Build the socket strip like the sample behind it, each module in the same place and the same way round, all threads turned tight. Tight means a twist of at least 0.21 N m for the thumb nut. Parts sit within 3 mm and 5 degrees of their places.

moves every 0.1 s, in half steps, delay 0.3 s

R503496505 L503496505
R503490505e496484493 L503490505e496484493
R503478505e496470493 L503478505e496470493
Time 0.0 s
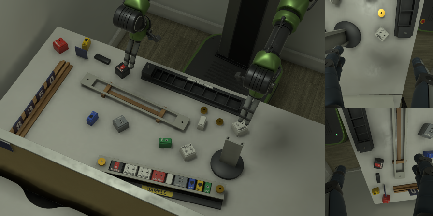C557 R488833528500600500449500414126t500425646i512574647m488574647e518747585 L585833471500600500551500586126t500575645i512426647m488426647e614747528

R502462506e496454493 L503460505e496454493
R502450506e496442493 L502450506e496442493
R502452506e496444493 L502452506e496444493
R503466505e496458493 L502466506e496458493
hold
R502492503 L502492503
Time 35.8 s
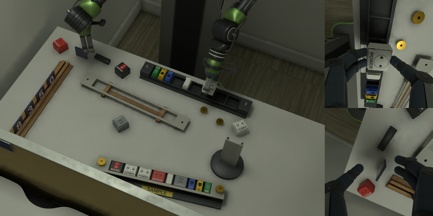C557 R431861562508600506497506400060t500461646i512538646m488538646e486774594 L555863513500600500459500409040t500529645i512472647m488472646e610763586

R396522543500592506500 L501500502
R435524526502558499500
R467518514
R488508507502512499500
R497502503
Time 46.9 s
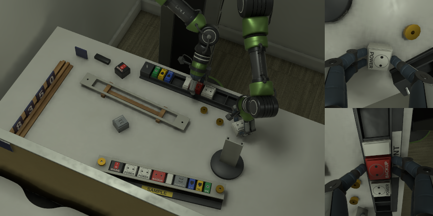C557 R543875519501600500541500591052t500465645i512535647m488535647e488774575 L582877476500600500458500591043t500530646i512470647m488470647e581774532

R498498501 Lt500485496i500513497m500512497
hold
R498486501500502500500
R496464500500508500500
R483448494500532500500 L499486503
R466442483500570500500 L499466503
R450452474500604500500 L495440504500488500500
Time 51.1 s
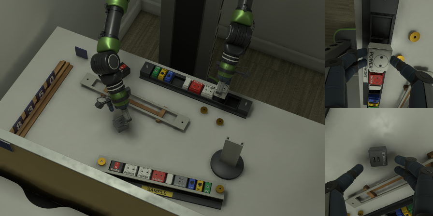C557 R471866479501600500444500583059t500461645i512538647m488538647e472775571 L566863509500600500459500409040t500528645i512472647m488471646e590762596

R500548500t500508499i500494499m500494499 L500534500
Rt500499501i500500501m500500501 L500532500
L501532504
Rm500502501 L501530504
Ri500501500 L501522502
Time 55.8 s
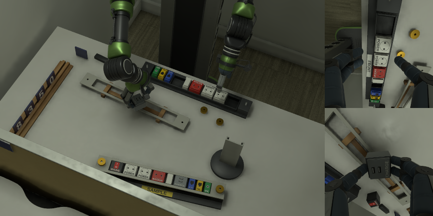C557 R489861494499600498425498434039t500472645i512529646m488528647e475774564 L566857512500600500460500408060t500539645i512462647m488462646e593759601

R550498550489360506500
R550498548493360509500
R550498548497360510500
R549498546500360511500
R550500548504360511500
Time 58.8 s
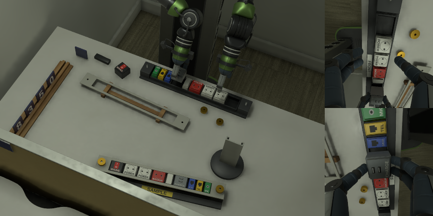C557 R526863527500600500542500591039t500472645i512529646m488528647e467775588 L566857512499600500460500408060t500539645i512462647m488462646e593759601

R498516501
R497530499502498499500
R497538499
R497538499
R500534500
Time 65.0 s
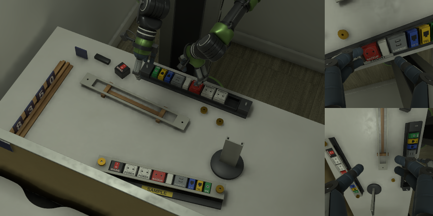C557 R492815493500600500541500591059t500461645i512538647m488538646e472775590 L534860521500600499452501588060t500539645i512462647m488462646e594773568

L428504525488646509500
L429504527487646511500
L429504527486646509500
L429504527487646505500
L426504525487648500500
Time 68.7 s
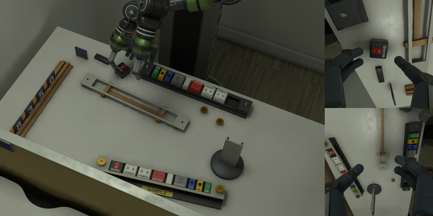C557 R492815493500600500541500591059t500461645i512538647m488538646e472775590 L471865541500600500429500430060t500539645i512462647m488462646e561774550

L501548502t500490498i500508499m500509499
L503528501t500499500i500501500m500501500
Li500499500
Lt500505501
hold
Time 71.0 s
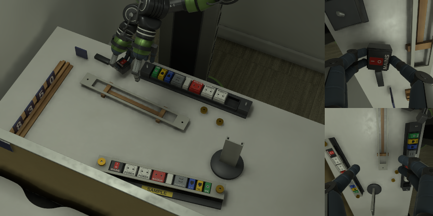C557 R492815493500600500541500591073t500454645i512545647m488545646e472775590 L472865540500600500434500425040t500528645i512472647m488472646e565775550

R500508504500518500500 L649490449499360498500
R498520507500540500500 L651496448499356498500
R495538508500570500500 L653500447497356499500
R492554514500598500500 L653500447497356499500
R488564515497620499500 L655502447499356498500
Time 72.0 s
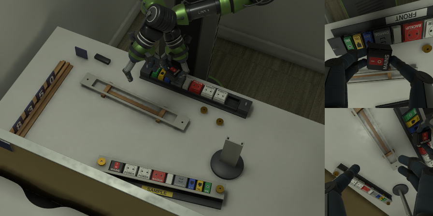C557 R490827496502600499592499539073t500454645i512545647m488545646e474776583 L526857521497600500586503450040t500528645i512472647m488472646e593774555

R482572521478634474500 L650500455496360506500
R482570521486634473500 L645500454497362503500
R484570519494634472500 L641508454499368503500
R484572519500636472500 L633518455503376501500
R485574516507638474500 L603530466509404497500
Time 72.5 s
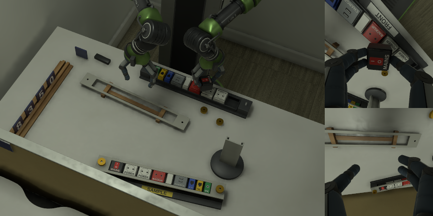C557 R488841499507598479586483452073t500454645i512545647m488545646e474776585 L556857511493600494591508541040t500528645i512472647m488472646e595772571

R487574516514638475500 L566538477517438494500
R486570514525632480500 L534532487517470494500
R488564513535622485500 L514518493511488496500
R491550510540598492500
R492534507538572494500
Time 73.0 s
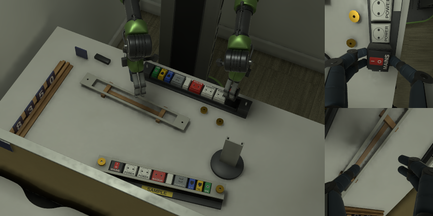C557 R485856502503597476511476404073t500454645i512545647m488545646e474776580 L577862504498600496544504590040t500528645i512472647m488472646e582774569

R496518506527544498500
L500500504
hold
R501500502502502499500
hold
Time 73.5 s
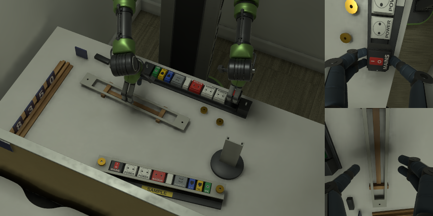C557 R483864504500600498456499410073t500454645i512545647m488545646e474774568 L578863503500600500542500591040t500528645i512472647m488472646e581774567

hold
R500516500t500504500i500497500m500496500 L501514502
R500534500m500497500 L499530503497500499500
R502554499m500497500 L499538503
R502562499t500506500i500496500m500496500 L499536503
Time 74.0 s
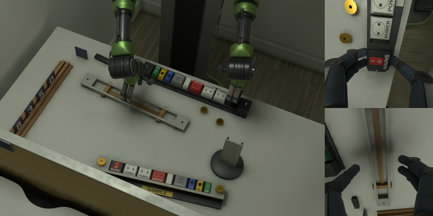C557 R483865504500600500454500411073t500454645i512545647m488545646e474774568 L578863504500600500542500591040t500528645i512472647m488472646e581774567

R503562501t500501500i500499500m500499500 L499532503
R501554502t500499500 L499532503
R501536502 L499532503
L501530502
L501522502
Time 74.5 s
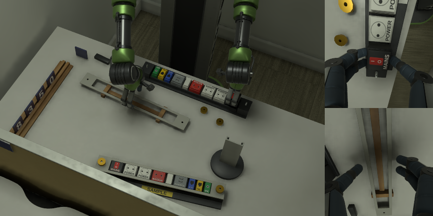C557 R483875504500600500454500411064t500460645i512541647m488541646e474773560 L578870504500600499542501591040t500528645i512472647m488472646e581774564

L501512502
hold
hold
hold
Lt500493499i500507499m500507499
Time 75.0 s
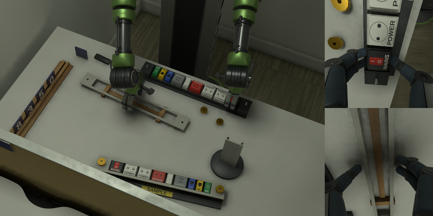C557 R483879504500600500454500411066t500458645i512541647m488541646e474772558 L578875504500600499542501591040t500528645i512472647m488472646e581775562

Lt500501500i500501500m500501500
Lt500501500i500498500m500498500
Lt500502500i500497500m500497500
Lt500503500i500496500m500496500
Lt500508500i500492500m500492500
Lt500508500
Lm500495500
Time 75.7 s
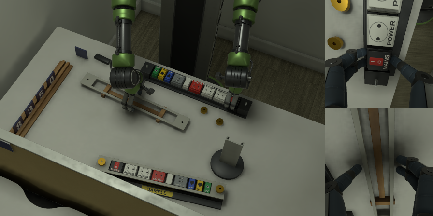C557 R483879504500600500454500411066t500458645i512541647m488541646e474772558 L578875504500600499542501591045t500531645i512469647m488469647e581775562

hold
hold
hold
hold
L501486502496500501500
L501468502492500501500
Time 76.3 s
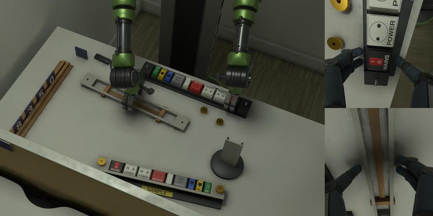C557 R483879504500600500454500411066t500458645i512541647m488541646e474772558 L578875504500600499542501591060t500539645i512462647m488462647e581775562

L497444491488500502500
L490422467486500503500
L481420430486500503500
L471436393484500504500
L463456366484500504500
L461470356486500503500
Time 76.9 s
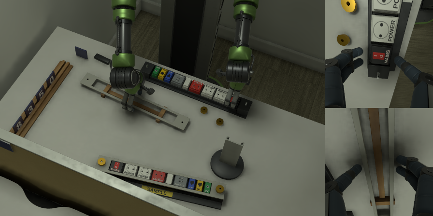C557 R483879504500600500454500411066t500458645i512541647m488541646e474772558 L577867501499600493542507591060t500539645i512462647m488462647e582774567

L464476370
L472480397496500501500
L480486430500500500500
hold
hold
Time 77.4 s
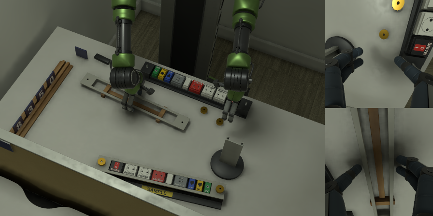C557 R483879504500600500454500411066t500458645i512541647m488541646e474772558 L570859476497599485541515590060t500539645i512462647m488462647e579776549

hold
L500498500
hold
hold
Rt500505500i500495500m500495500
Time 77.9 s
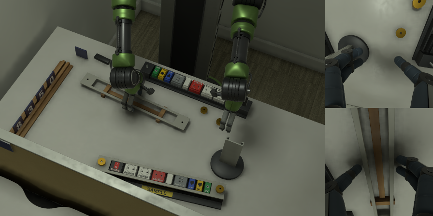C557 R483879504500600500454500411066t500458645i512541647m488541646e474772558 L568857469497599485541515590060t500539645i512462647m488462647e578775543

hold
Rt500505500i500495500m500495500
Rt500505500i500495500m500495500
Rt500505500i500495500m500495500
Rt500501500i500499500m500499500
Rt500506499i500496499m500496499
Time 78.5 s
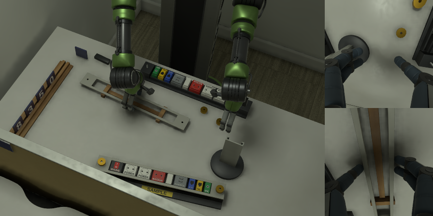C557 R483879504500600500454500411055t500463645i512536647m488536646e474772558 L568857469497599485541515590060t500539645i512462647m488462647e578775543

Rt500512498i500491499m500492499
Rt500517497i500488498m500488498
hold
R499488503t500516497i500487498m500487498
R499466503
R510440505
R529418510
R565418519500498500500
R603442530500496500500
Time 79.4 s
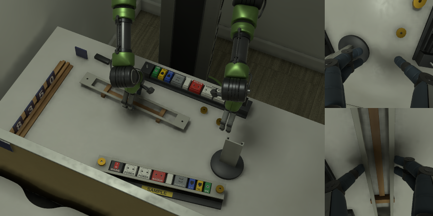C557 R483875504500600500454500411052t500465645i512535647m488535646e474773562 L568858469497599485541515590060t500539645i512462647m488462647e578775543

R636468539
R655488545500496500500
R664496546500496500500
R666498545499496498500
R664500546501496497500
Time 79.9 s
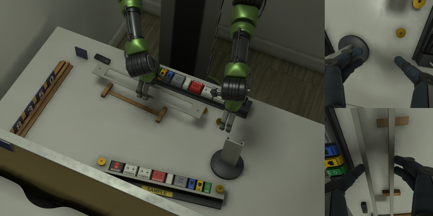C557 R503864509500600500455500410052t500465645i512535647m488535646e477775571 L568857469497599485541515590060t500539645i512462647m488462647e578775543

R657500544501496497500
R636504539501496497500
R605510531
R570512521
R538510511
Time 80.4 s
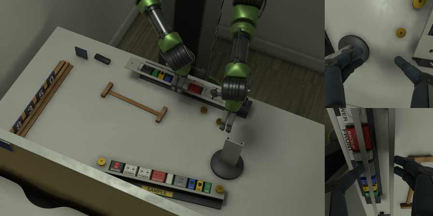C557 R534865517499600500458500409052t500465645i512535647m488535646e484774568 L568857469497599485541515590060t500539645i512462647m488462647e578775543

hold
hold
hold
hold
R500502500
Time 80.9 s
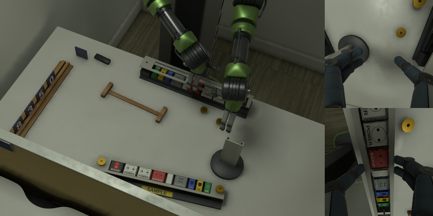C557 R543866519500600500459500409052t500465645i512535647m488535646e488773565 L569858469497599485541515590060t500539645i512462647m488462647e578775543

R500506500
R500508500
R499508503
R499508503
R499508503
R501506502
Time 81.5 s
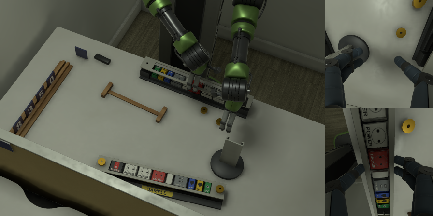C557 R543867519500600500459500409052t500465645i512535647m488535646e489772564 L569857469497599485541515590060t500539645i512462647m488462647e578775543

R501506502
R501506502
hold
R499502503
hold
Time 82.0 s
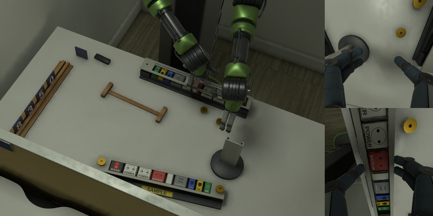C557 R543869519500600500459500409052t500465645i512535647m488535646e489772563 L569857469497599485541515590060t500539645i512462647m488462647e578775543

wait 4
R497500503
hold
hold
R499498503
hold
hold
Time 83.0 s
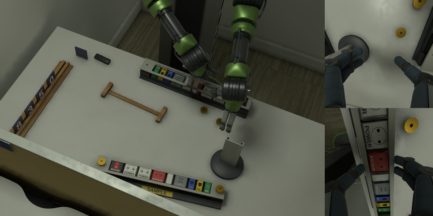C557 R543870519500600500459500409052t500465645i512535647m488535646e489772563 L569858469497599485541515590060t500539645i512462647m488462647e578775543

R499500503
R499504503
R499508503
R499510503
R498510501
R498510501
R499508503
R499508503
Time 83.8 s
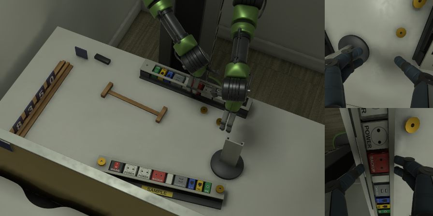C557 R543872519500600500459500409052t500465645i512535647m488535646e490772562 L569858469497599485541515590060t500539645i512462647m488462647e578775543

hold
hold
hold
hold
Rt500508499i500493499m500493499 L496504512498480505500t500495500i500508500m500505500
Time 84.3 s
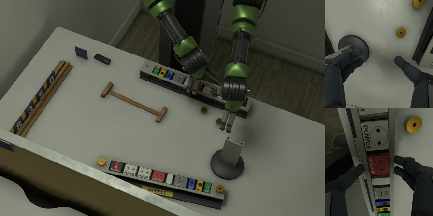C557 R543873519500600500459500409052t500465645i512535647m488535646e491771561 L569858469497599485541515590060t500539645i512462647m488462647e578775543

Rt500499500i500499500m500499500 L494510524496456508500i500510500
Rt500498500i500502500m500502500 L489518540502418512500t500495500i500505499m500505500
R499494503t500498500i500503500m500503500 L485524552511390513500t500495500i500505499m500505500
R497478503t500497500i500504500m500504500 L482532560519370512500t500495500i500503500m500505500
R491456505t500492500i500508500m500508500 L483536562525366510500t500499500i500501500m500501500
R464436513t500492500 L483536553526384505500t500496499i500504499m500504499
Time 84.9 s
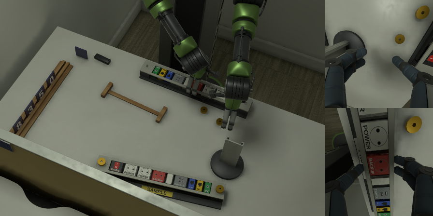C557 R543873519500600500459500409057t500463645i512537647m488537646e491772562 L567860474498599484508516598048t500533645i512469646m488467647e579776547

R432426523 L488534543523410504500t500498500i500501500m500502500
R398434536 L491524527516446503500t500495499i500504499m500505499
R381448540 L496514517509472501500t500490498i500508499m500508499
R389466539 Lt500501500i500499500m500500501
R411478531 Lt500503501i500497501m500498501
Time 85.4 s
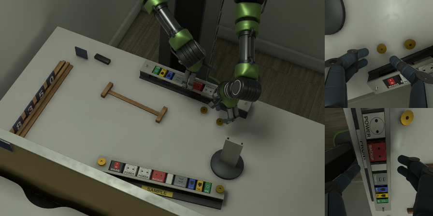C557 R535862522501600500459500409072t500455645i512544647m488544646e482775572 L565867483500600499440501580039t500529645i512473646m488472646e579776549

R446488520
hold
R489496506
R497498503
hold
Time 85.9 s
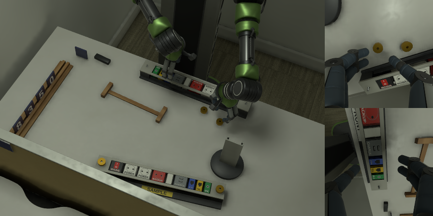C557 R519858527501600500459500409073t500454645i512544647m488544646e473776584 L564868484500600501436500577039t500528645i512473646m488473647e579776548

hold
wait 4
L498518501t500499500i500501500m500502500
L498538501t500494499i500505499m500505499
L498554501t500498500i500502500m500502500
L498558501t500493499i500506499m500506499
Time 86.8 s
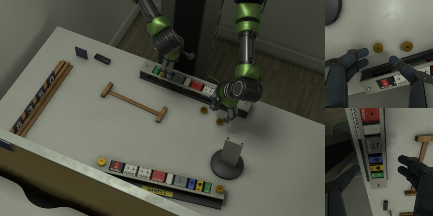C557 R518858527500600500459500409073t500454645i512544647m488544646e473776584 L564868484500600500436500577039t500529645i512473647m488473647e579776548

L499556503t500502500i500499500m500499500
L499548503m500498500
L500532504t500504501i500497501
hold
hold
